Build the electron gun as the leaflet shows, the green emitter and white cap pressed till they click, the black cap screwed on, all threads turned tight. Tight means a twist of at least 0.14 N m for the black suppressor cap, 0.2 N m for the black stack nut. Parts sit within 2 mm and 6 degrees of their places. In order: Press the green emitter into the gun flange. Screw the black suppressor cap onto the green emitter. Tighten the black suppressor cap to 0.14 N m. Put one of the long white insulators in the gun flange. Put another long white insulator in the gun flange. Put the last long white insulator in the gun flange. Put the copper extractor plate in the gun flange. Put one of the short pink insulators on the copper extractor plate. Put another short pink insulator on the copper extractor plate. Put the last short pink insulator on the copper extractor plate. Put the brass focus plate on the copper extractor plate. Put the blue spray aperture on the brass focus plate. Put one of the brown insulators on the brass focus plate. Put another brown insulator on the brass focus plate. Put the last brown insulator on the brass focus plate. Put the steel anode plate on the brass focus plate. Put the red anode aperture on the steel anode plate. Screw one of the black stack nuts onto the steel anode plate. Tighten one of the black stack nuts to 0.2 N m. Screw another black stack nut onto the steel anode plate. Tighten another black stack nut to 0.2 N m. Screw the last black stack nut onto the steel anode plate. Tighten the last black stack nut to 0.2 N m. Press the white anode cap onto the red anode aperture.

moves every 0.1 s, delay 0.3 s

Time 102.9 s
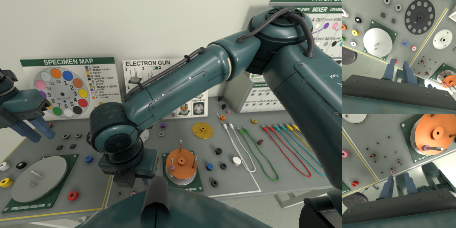C542 R473592281500600499599500488029e540513312 L409568299501600499595499530023e363532245

R497516500
R499507501
hold
hold
hold
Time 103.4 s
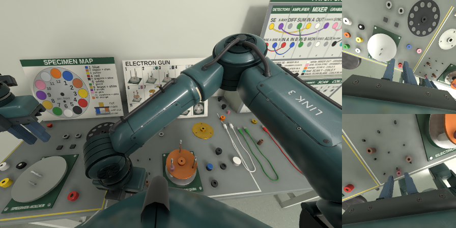C542 R466605278499600499599501488029e528522311 L405571300500600499597500524023e363534241

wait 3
R500505500
R500510499
R500514499
R500516499
R500513499
R500508500
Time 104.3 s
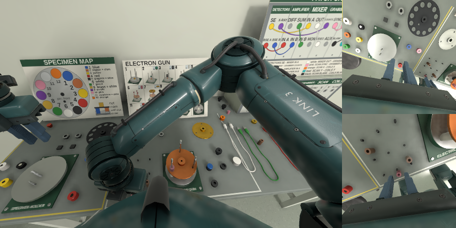C542 R466608278499600499599501488029e527523312 L405571300500600499597500525023e363534241

R500504500
hold
hold
R500500500500501500471
hold
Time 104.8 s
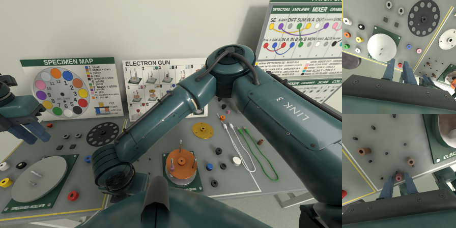C542 R466613278499600499599501488029e526527312 L405571300500600499597500525023e363534241

hold
hold
hold
hold
hold
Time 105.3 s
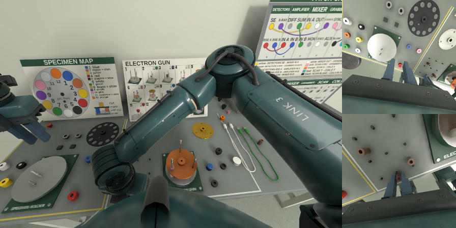C542 R466613278499600499599501487013e526527312 L405571300500600499597500525023e363534241

hold
R501492501e500492498
R503483502
R509471507
R516462513
R523459518
R527462521500500499500
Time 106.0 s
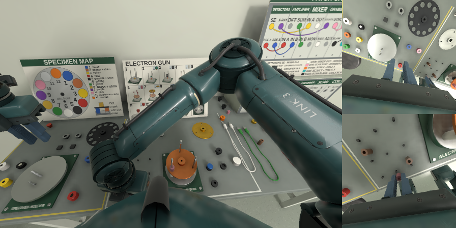C542 R467609279499600499599501487013e527524312 L405571300500600499597500525023e363534241

R530465524
R531467525
R533470527500501500500
R534472528e546488492
R535476528e544491490
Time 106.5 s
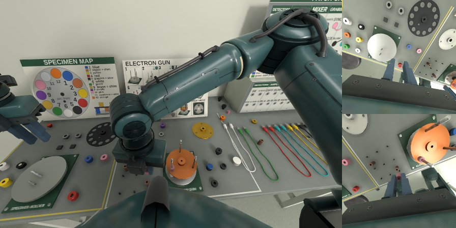C542 R481588289499600499599501487013e547514313 L405571300500600499597500525023e363534241

R535480527e541497490
R530489524
R524497520
R515504512500501499500
R507507506
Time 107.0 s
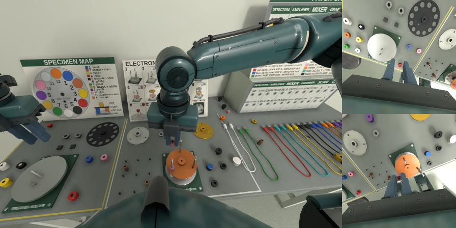C542 R499575304498600499599501486013e572510309 L405571300500600499597500525023e363534241

R502506502
hold
hold
hold
hold
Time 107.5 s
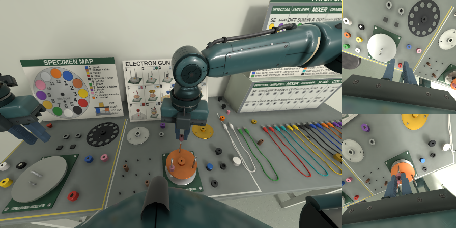C542 R505577308499600499599501486013e579512308 L405571300500600499597500525023e363534241

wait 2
R500501500
R499503500
R499504500
R500504500
R500504500
R500504500
hold
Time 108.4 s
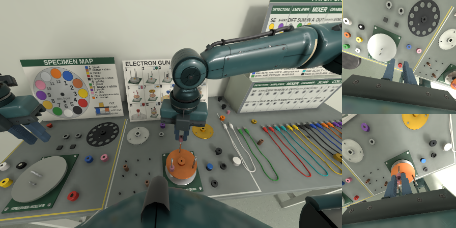C542 R504578308499600499599501486013e579513308 L405571300500600499597500525023e363534241

hold
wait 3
R500507500
R500516500
R500526500
R500531500
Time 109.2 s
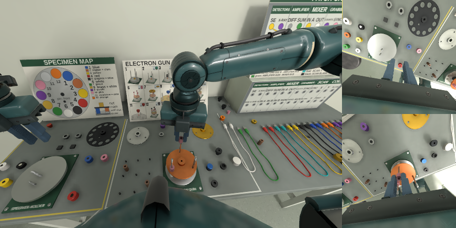C542 R504580308499600499599501486013e579513309 L405571300500600499597500525023e363534241

R500529499
R500522499
R500514500e498505502
R500508500500500500510e499502501
Re500499500
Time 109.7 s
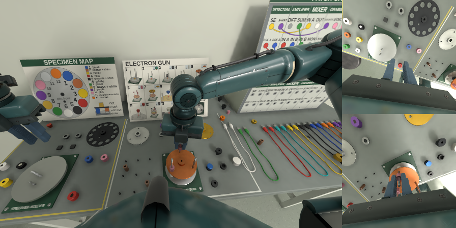C542 R504592308500600499599500486013e577520311 L405571300500600499597500525023e363534241

hold
R500500500
hold
hold
R500490500
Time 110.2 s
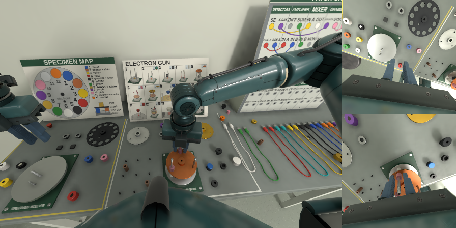C542 R504597308500600499599500486023e577521312 L405571300500600499597500525023e363534241

R500479500
R500467500
R501462500
R503465502501501500500
R507473507501503500500
R519482519502506499500e518491489
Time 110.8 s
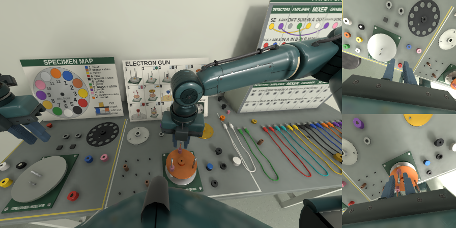C542 R504586308499600499599501486023e578517310 L405571300500600499597500525023e363534241

R531490530504509499500
R539497537505510499500
R542502539505511498503
R542505540505511498500
R542507540505511498500
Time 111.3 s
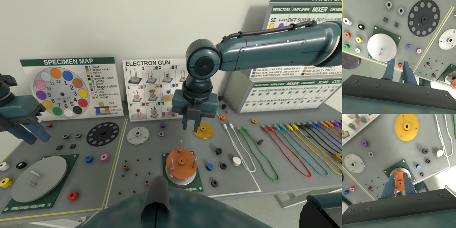C542 R514575317500600504597501476023e586512305 L405571300500600499597500525023e363534241

R542509540505512498500e518507489
R542510540505512497500e514506491
R541511540505512497500e511508494
R541513539505511497500e509509496
R541515539505511497500e506509498
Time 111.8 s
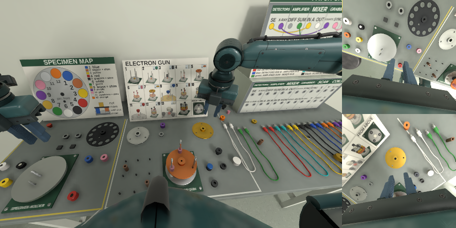C542 R537579339505599512590501456026e599517298 L405571300500600499597500525023e362534241

R540517539505511497500e503508500
R540519538505512497500
R539521537505512497503
R538524536504511496500
R535526534504510496500
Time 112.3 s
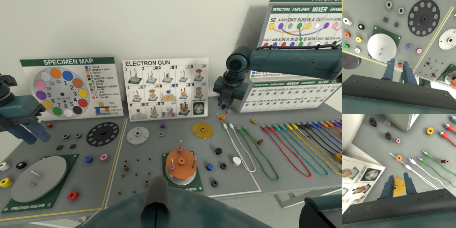C542 R559587359514597518579500438026e603521297 L405571300500600499597500525023e363534241

R528528528504510497500
R521528520503508497500
R512523512502506498500
R504515505502503499500
R500507502
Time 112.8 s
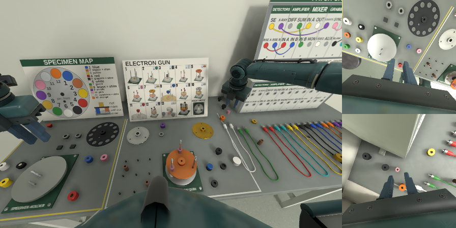C542 R578600375524595520565500424029e601529301 L405571300500600499597500525023e362534241

hold
hold
hold
hold
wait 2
R499505500e497500503
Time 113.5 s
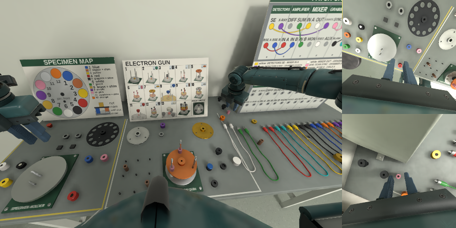C542 R580606378526594521562500422029e599532303 L405571300500600499597500525023e363534241

R498510501e496501503
R498515502
R498517501
R499513501
R499508500
R500504500
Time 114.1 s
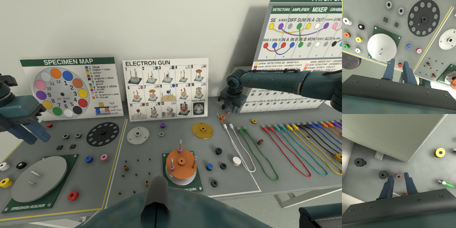C542 R579611378526594521562500422029e598533304 L405571300500600499597500525023e363534241

hold
hold
R500500500500501500471
hold
hold
hold
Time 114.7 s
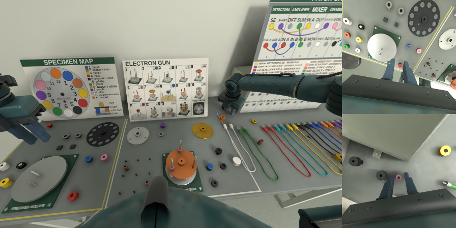C542 R579614378526594521562500422029e597535304 L405571300500600499597500525023e363534241

hold
hold
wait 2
R499492499500493500500
R497484498500484500500
R492476494500470500500
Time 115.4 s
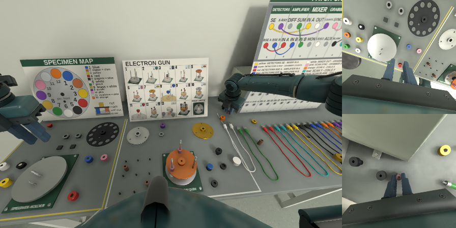C542 R579614378526594521562500421014e597535304 L405571300500600499597500525023e363534241

R486473488500458500500e524487479
R482473483500452500500e525487476
R479476479499450500500e523492476
R475478475499449500500e520497478
R473479472500450500500e517500480
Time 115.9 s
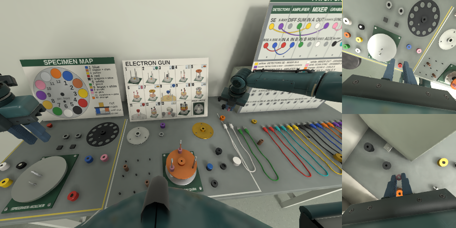C542 R576605376516594530588500452014e604531298 L405571300500600499597500525023e363534241

R473481470500450500500e515500481
R475483470500449500500e509500488
R475485470499449500500e506500492
R476486470499449500500e502500497
R475487467500449500500e499500501
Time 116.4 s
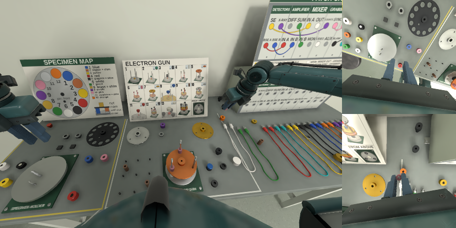C542 R563593362486594531591500541014e615529287 L405571300500600499597500525023e363534241

R475487466500449500500e497499504
R476488466500449499500e493498509
R478489467499449500500e490496512
R478489467499448500500
R479489468500449500500
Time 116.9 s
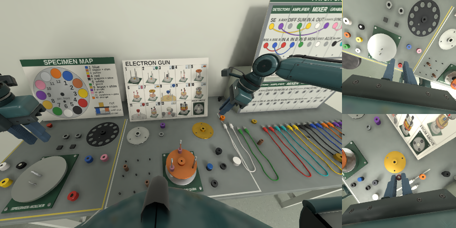C542 R549585346467594508522500598014e616529285 L405571300500600499597500525023e362534241

R479491467500449500500
R479491466500449500500e481494519
R479491466500450500500e477490520
R480491467500450500500e475491520
R481493469500450500500e472494521
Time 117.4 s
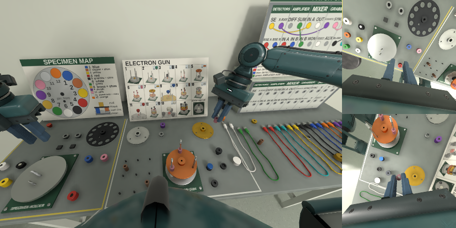C542 R538579328474594478434500575014e609527293 L405570300500600499597500525023e363534241

R482494471499450500500e471494520
R482495472499450500500e467494520
R481496472500449500500e465494519
R480498472500450500500e463495518
R480500473500452500500e461496516
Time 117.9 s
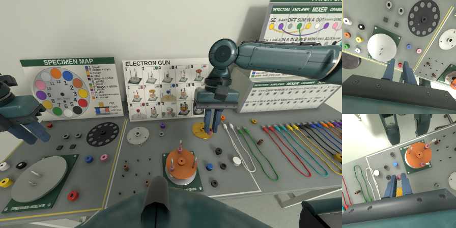C542 R527575311502594467400499493014e596523303 L405571300500600499597500525023e363534241

R482503477500458500500e465498513
R486506483500465500500e470499509
R492507490499476500500
R496507495499485500500
R498504499500493501500
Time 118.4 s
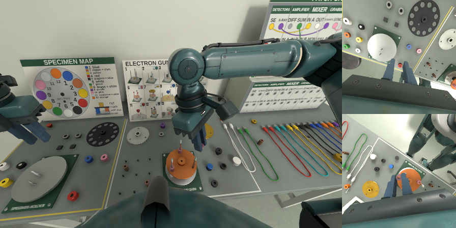C542 R517575297527594481443500418014e576521312 L405571300500600499597500525023e363534241

R499502500
hold
hold
hold
hold
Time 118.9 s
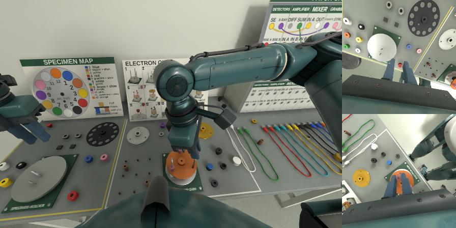C542 R514577294531594488466499406014e571522314 L405571300500600499597500525023e363534241

hold
R501501500
R501503500
R501504500
R501504500
R500504500
R500504500
hold
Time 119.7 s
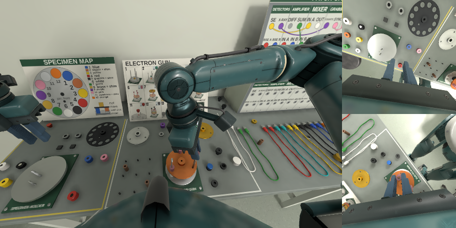C542 R514578294530595488465499406014e571522314 L405571300500600499597500525023e363534241

hold
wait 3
R500507500
R500516500
R500526499
R500532500
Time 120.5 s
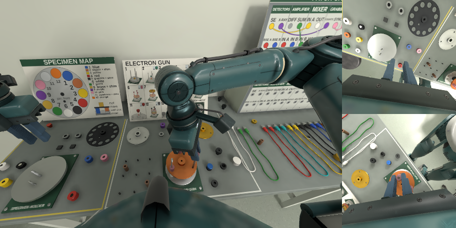C542 R514579294530595488465499406014e571523314 L405571300500600499597500525023e363534241

R500530500e499515503
R500522500e499510502
R500513500e500506501
R499507500500500500510e500503501
R500503500500500500509
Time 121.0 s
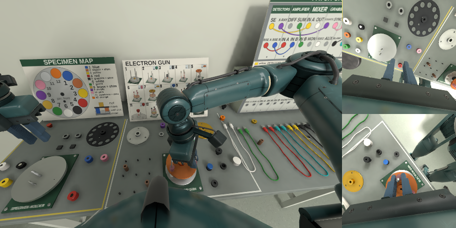C542 R514593294531594488465499406014e570531315 L405571300500600499597500525023e363534241

R500501500
hold
hold
hold
R500491500
